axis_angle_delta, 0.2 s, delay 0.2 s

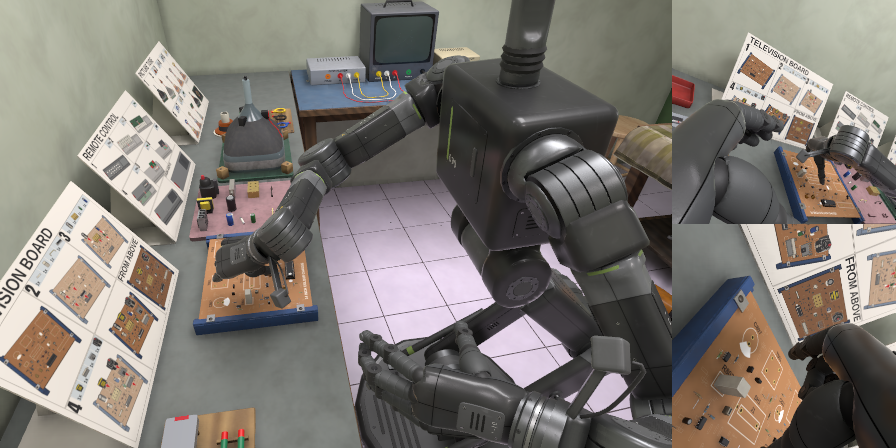R 511 -12 73, -5 -57 -82, 100 -3 -5, 70, tips 15 -11 123, 15 105 124, 7 44 75, -10 40 66, -21 39 60. L 277 352 281, 9 -96 -27, -99 -8 -7, 96, tips 15 12 123, 21 -106 124, 4 -106 125, -13 -107 122, -28 -104 102. Base. Camera 414 658 685, -11 -79 -60, -99 15 -1

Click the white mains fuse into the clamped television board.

right position: 0.2 -2.2 -0.3; rotation: 0.13 0.00 0.99 8.1; gripper: 5.9; thumb: 0.0 0.9 0.1; index: 0.0 -1.1 0.1; ring: 0.0 0.0 0.0; little: 0.0 0.0 0.0
left position: 0.0 0.0 0.0; rotation: 0.88 -0.47 -0.03 0.1; thumb: 0.0 0.0 0.0; index: 0.0 0.0 0.0; middle: 0.0 0.0 0.0
